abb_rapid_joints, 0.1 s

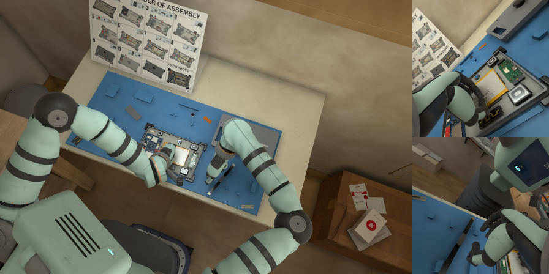R joints 88 58 -73 93 164 -119 -60, 445 -182 42, 2 -9 -100, -91 41 -5, 15, tips 14 20 90, 14 59 92, 5 36 62. L joints 131 25 -116 115 89 -74 154, 449 -15 13, 1 0 -100, -99 -15 0, 0, tips 15 -33 90, 16 -43 91, 6 -38 53. Torso joints 195. Base. Camera 197 -205 996, 35 10 -93, 36 -93 3
T_ROB_R: MoveAbsJ [87.5,58.4,-72.6,93.1,163.7,-119.1,-59.9], vmax, fine, tool0;
T_ROB_R: g_MoveTo 14.9;
T_ROB_R: Set_thumb [13.9,20.1,90.3];
T_ROB_R: Set_index [14.0,58.9,91.5];
T_ROB_R: Set_middle [5.2,36.5,61.9];
T_ROB_L: MoveAbsJ [131.0,25.1,-115.9,115.0,89.2,-74.3,153.7], vmax, fine, tool0;
T_ROB_L: g_MoveTo 0.0;
T_ROB_L: Set_thumb [14.5,-33.3,90.2];
T_ROB_L: Set_index [16.3,-43.4,91.0];
T_ROB_L: Set_middle [5.8,-37.6,52.8];
Set_torso [195.4];
Set_base [0.0,0.0,0.0];

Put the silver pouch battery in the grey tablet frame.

T_ROB_R: MoveAbsJ [87.4,58.3,-72.6,93.0,163.7,-119.1,-60.0], vmax, fine, tool0;
T_ROB_R: g_MoveTo 15.1;
T_ROB_R: Set_thumb [13.5,19.9,90.3];
T_ROB_R: Set_index [13.6,58.9,91.4];
T_ROB_R: Set_middle [5.2,36.4,61.9];
T_ROB_L: MoveAbsJ [130.3,24.6,-116.1,114.6,88.6,-74.2,154.1], vmax, fine, tool0;
T_ROB_L: Set_thumb [15.0,-35.8,88.7];
T_ROB_L: Set_index [16.8,-40.4,89.5];
T_ROB_L: Set_middle [5.8,-37.6,52.7];
Set_base [0.2,0.0,0.0];
